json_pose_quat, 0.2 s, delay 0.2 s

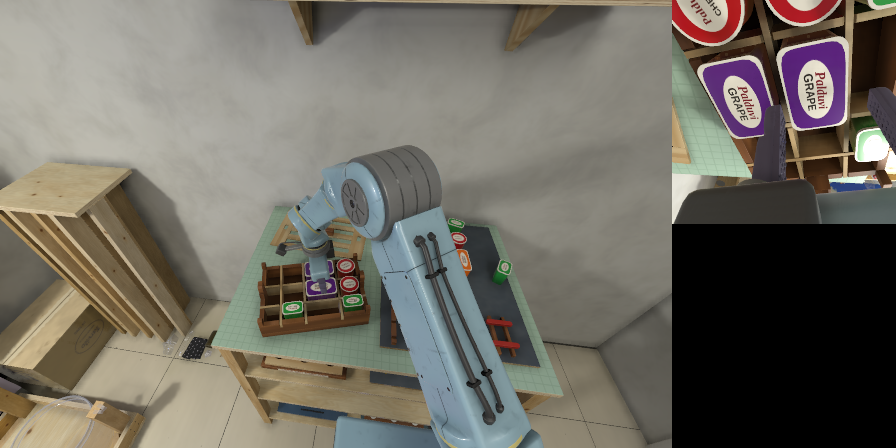R 502 302 117, 2 -9 -100, -96 -28 0, 58. Camera 22 196 739, 73 10 -68, 13 -99 0
{"arm": {"position": [0.502, 0.302, 0.117], "rotation": [0.029, 0.799, -0.600, 0.036], "gripper": 0.058}}

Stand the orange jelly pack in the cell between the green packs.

{"arm": {"position": [0.524, 0.226, 0.140], "rotation": [0.022, 0.867, -0.496, 0.028]}}
